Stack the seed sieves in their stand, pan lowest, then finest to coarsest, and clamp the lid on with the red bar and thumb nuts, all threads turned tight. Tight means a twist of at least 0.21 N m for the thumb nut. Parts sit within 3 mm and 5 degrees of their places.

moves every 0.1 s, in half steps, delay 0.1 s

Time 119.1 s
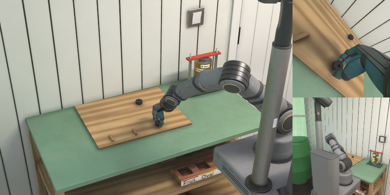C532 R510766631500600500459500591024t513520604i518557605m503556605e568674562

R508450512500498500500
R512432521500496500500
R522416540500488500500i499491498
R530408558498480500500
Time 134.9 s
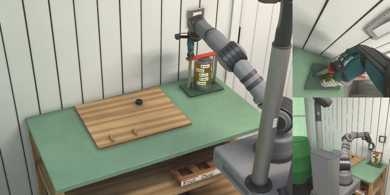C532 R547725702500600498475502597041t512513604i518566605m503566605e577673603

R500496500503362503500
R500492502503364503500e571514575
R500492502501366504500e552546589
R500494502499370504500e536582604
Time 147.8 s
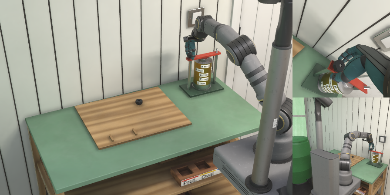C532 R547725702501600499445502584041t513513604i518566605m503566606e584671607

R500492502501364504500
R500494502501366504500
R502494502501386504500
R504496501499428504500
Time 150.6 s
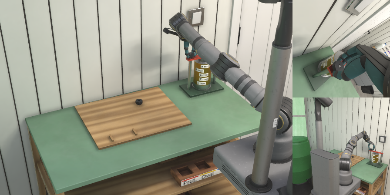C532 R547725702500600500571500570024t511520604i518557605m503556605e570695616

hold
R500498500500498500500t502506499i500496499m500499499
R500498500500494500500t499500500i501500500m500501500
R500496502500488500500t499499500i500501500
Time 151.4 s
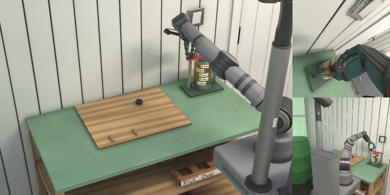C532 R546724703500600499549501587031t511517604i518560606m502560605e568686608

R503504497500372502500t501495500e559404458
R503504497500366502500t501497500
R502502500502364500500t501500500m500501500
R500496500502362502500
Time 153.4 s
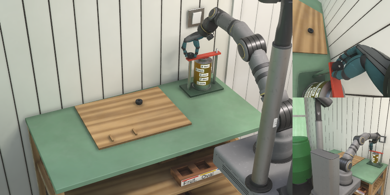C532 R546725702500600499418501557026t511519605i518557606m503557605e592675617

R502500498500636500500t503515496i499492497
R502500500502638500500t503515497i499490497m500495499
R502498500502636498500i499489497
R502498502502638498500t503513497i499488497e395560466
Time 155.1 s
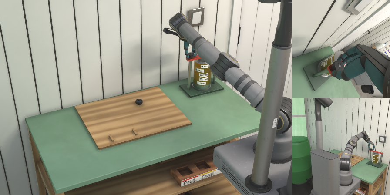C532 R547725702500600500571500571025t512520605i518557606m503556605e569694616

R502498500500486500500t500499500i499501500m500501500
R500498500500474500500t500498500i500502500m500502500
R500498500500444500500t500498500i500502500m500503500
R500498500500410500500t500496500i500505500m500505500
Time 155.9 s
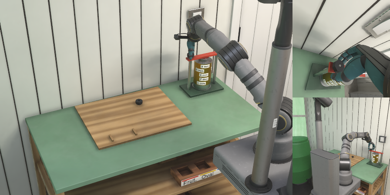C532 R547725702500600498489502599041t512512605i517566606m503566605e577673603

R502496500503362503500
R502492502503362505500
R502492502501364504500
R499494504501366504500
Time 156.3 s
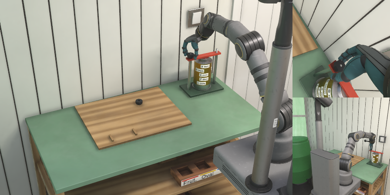C532 R546725702502600499420502559042t512512605i517567606m504566605e591672614

R502496502501394504500
R506498501499438504500
hold
hold
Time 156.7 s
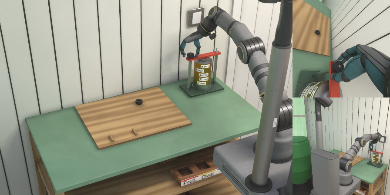C532 R547725702500600500401500516042t512512605i517567606m504566605e594683626

hold
Rt501501500i500499500m500499500
R502498500500502502500t501507500i500493500m500494500
R502498500500506502500t500512500i500488500m500488500
R502498500500516500500t500512500i500486500m500488500
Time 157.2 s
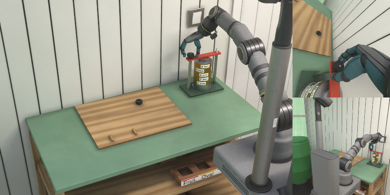C532 R547725702500600500401500517034t513516605i517563606m504563605e595683626

R500498500500530500500t500511500i500493500m500489500
R500500502500566498500t500503499i500496498m500500499
R502500500500602498500t501508497i500494497m500500498e469430417
R502500500500626498500t502513496i499492497m500499498
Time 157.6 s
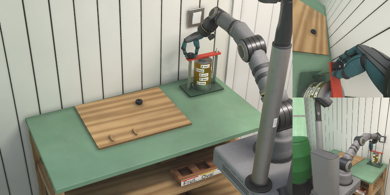C532 R546725702500600499409500542026t512519605i518557606m504557606e592674617

R502500500500634500500t502514496m500497498
R503498503500636500500i499491498
R503498503502636500500
R503496503502636498500m500496499e395560466
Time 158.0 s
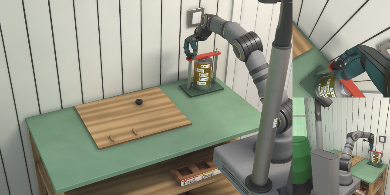C532 R547725702499600498466502594024t513521604i518558606m504558605e581671604

R502496502503634497500i499490497
R502496502503620497500
R502496502503604497500
R502496500502590498500
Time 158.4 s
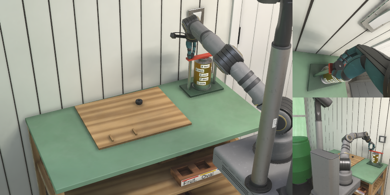C532 R546725703499600499542501591024t513520604i518557605m503557605e567686607

R504496499500564498500
R504498499500534500500
hold
hold
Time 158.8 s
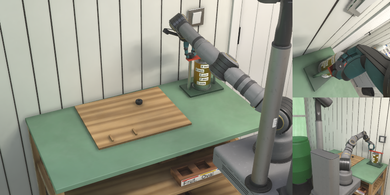C532 R547725703500600500571500571024t512520604i517557605m503557605e569694616

hold
R502496498498498500500t501508498i500495499m500498499
R502496498500494500500t500501500i500499500m500499500
R502496498500484500500t500499500i500501500m500501500
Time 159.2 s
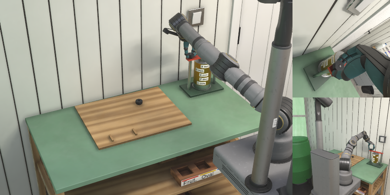C532 R547725703500600500570500572025t513519604i518557605m503557605e569694616

R502496498500470500500t500499500i500501500m500502500
R502496500500438500500t500498500i500502500m500503500
R502498500500404502500t499498500i500502500m500503500
R502500498500378502500t499494500i500507500m500507500
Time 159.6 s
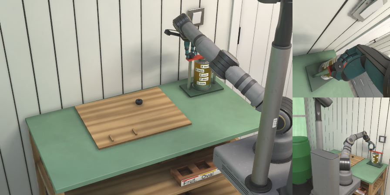C532 R547724703499600499535501594032t513516605i518560606m503561605e568685606

R503504497500368502500
R500502498502364500500t500497500
R500500498502362500500
R500494500503362503500e588484556
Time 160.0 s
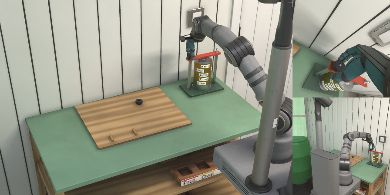C532 R547726702501600498465502594041t512512605i518566606m503566605e583671605

R500492500501362504500
R500492502501364504500
R499494504501368506500
R503496503501402506500
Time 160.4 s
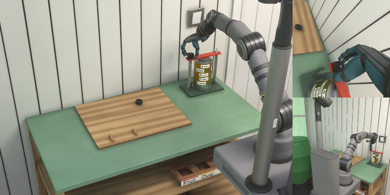C532 R546725702502600500408502539041t512512605i518566605m503566605e592677620

R506498501499446504500
hold
hold
hold
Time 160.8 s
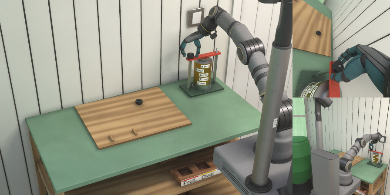C532 R547725702500600500401500516041t512512605i518566605m503566605e594684626

R502500502500504502500t500503500i500498500m500498500
R502500502500508502500t500509500i500492500m500493500
R502500500500516500500t500513500i500488500m500488500
R500498500500530500500t500512500i500487500m500488500
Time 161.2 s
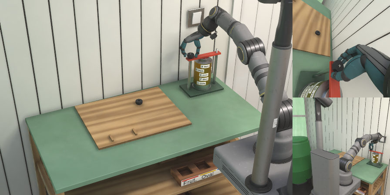C532 R547725702499600500402500520028t512519605i518559606m503560605e594682625

R498498500500564498500t500504500i500497500m500494500
R500500500500600500500t502505498i500496498m500502499
R502500498500626500500t503512496i499494497m500502498
R502500498500634500500t504515495i499492497m500500498
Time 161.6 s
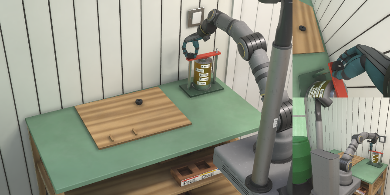C532 R547725702500600499424501565025t511520604i518557605m503558605e591672613

R500500500500636500500t504513497m500498499e414496426
R500498502500638498500t504513497i499489497m500496499
R500496502502638498500
R500496502503636497500m500497500
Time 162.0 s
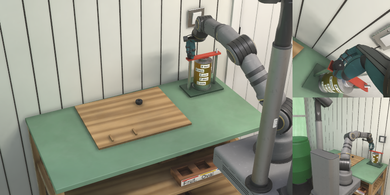C532 R547725702499600497496503600024t512521604i518558605m503557604e576674603

R500496502505620497500
R500496502503604497500
R500496502502590498500
R500498502500566498500
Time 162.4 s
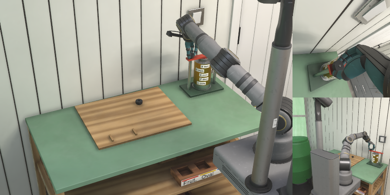C532 R547725703499600500564501577024t511521604i517557605m503557605e568689610

hold
hold
hold
hold
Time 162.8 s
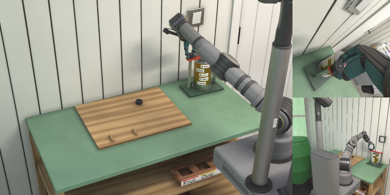C532 R547725703500600500571501571024t510521604i517557605m503557605e570695616

R502498500500498500500t505513497i500491498
R502498500500494500500t502506499i500496499m500499500
R500496500500484500500t500499500i500501500m500501500
R500496500500470500500
R500496500500436500500t500499500i500502500m500502500
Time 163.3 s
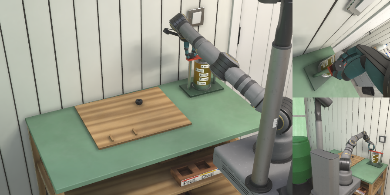C532 R547725703499600500567501574026t510519604i518559605m503557605e568691613

R500498500500402500500t500498500i500502500m500502500
R502500498500378500500t500497500i500504500m500504500
R503504497500368500500t501493500i500506500m500507500
R502504498502364500500t502494500
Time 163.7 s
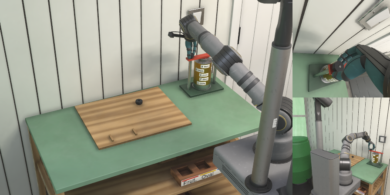C532 R546725702500600498515502599033t510516604i518562605m503561605e574676603

R500500500502364502500t502497500m501504500e596454536
R502494500502362502500
R502492502501362504500
R502492502501364504500
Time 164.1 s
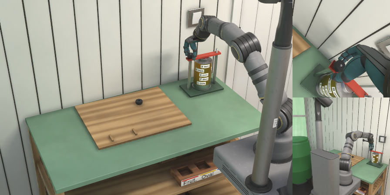C532 R546726702502600499438502579041t512512604i518566605m503566605e589671611

R502494502501368506500
R504496501501402504500
R506500501499446504500
hold
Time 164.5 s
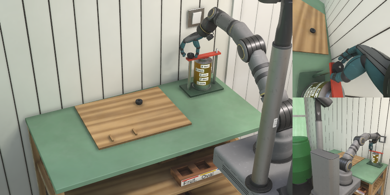C532 R546725702500600501402500518041t512512604i518566605m504566605e594683625

hold
hold
R502498500500502500500t500503500i500498500m500498500
R502498500500508500500t500508500i500493500m500493500
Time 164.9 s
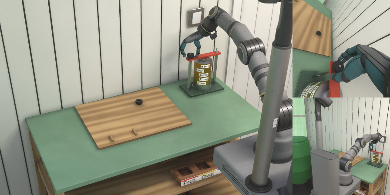C532 R547725702500600500401500516041t512512604i518566605m504566605e595684626

R502498498500516500500t500513500i500488500m500488500
R502500498500530500500t500512500i500488500m500488500
R500498500500564500500t500501500i500493500m500494500
R500500500500600500500t502505499i500498499m500501499
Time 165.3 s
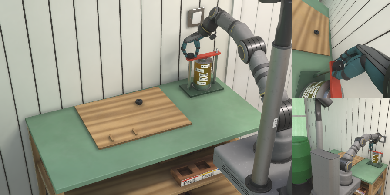C532 R547725702500600500404500528026t511519605i518557606m504557606e594678621

R502500500500626500500t503511497i499495498m500500498e455438406
R504500499500636500500t503516496i499494497
R503500503500638500500t502513497m500497499
R503498503500638498500t502513497i500489498m500493499
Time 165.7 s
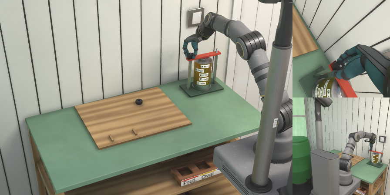C532 R546725702499600498457502590024t513522604i518558605m503559605e585670606

R503496505502638498500i500489498
R503496503503636497500t500513497
R504496501503622497500m500495498
R502496500503606497500
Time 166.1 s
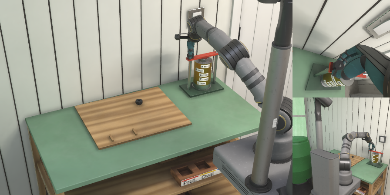C532 R546725702499600498527502596024t514520605i519557606m503557605e569681604

R504496501502590498500
R504498499500562498500
R504498499500532500500
hold
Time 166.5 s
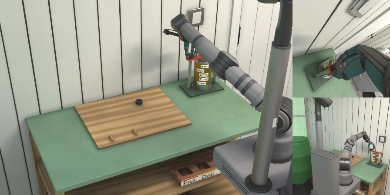C532 R546725703500600500570500571024t512520605i519556606m503557605e569694615

hold
hold
R502498498500500500500
hold
hold
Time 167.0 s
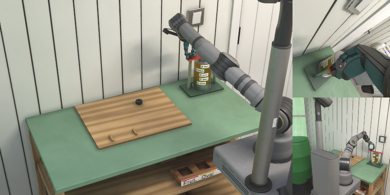C532 R546725703500600500571500570024t512520605i519556606m503557605e569694616

hold
R504498499500496502500t501513497i499492498
R504496499498492502500t501506499i499496499m500498500
R504496499498482500500t500499500i500501500m500501500
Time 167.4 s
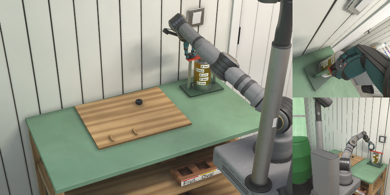C532 R547725703500600500570500571024t513520605i519557606m503557605e569693615

R502496500500468500500i500501500
R502496500500436500500t499499500i500502500m500502500
R502498498500402502500t499499500i500502500m500503500
R503500497500378502500t499497500i500504500m500504500
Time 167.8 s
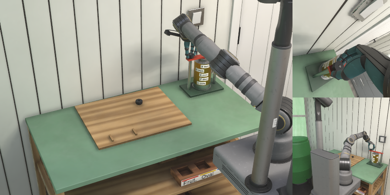C532 R547725703500600499544501590030t513517605i519559606m503559605e569684606

R503504497500366502500t499494499i500508500m500507500
R500502498502364500500t500495499
R498500500502362502500t500497500i499504500
R498494500503362503500
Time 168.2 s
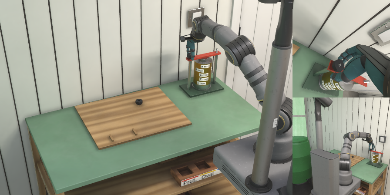C532 R547726702501600498467502594041t513512604i518566606m503566605e583670606

R498492500503362505500
R498492500503362505500t500501500
R498494502501366504500
R500496502501402504500
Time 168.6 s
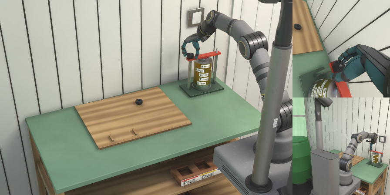C532 R547725702502600499405502532041t513512605i518566606m503566605e594676620

R502498500501446504500
hold
hold
hold
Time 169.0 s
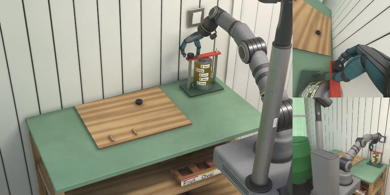C532 R547725702500600500402500518041t513512605i518566606m503566605e596683626

R502498500500502502500t500502500i500497500m500498500
R502498500500508502500t500508500i500491500m500492500
R500498500500516500500t500512500i500487500m500488500
R500500500500530500500t500512500i500486500m500488500e488468471
R500500500500564500500t500509500i500496499m500494500
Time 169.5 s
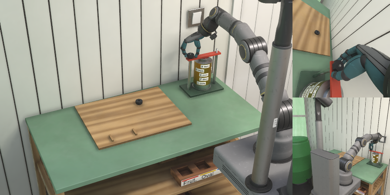C532 R547725702500600500403500524026t512520605i518559606m503558606e595680624

R502500500500602500500t501505498i500495498m500500499
R502500498500626498500t503511496i499493497m501500498
R502500500500634498500t503514496i499489497m501497498
R502500500500636500500t503513497
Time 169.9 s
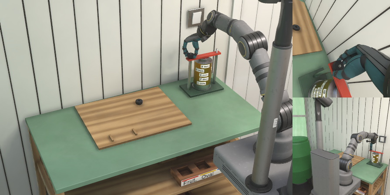C532 R547725702500600499441501580024t511521604i518558606m504558605e589670610

R502498500502638500500t503512497
R500498502502638498500i499489497
R500496502503636497500
R500496502503618497500
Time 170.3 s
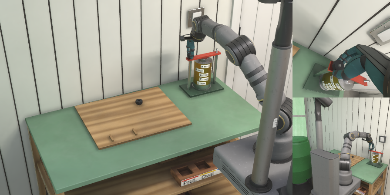C532 R547725702499600498508502600024t512521604i518558606m504557605e573677604

R500496500503600497500
R500496500502586498500
R502498500500566498500t504513497
R502498500500540498500
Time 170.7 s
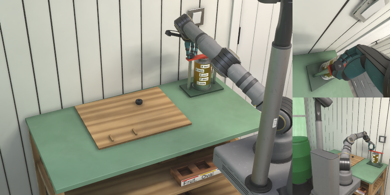C532 R547725703499600500564501577024t511520604i518557606m504557605e569691614

hold
hold
Rt506513497
hold
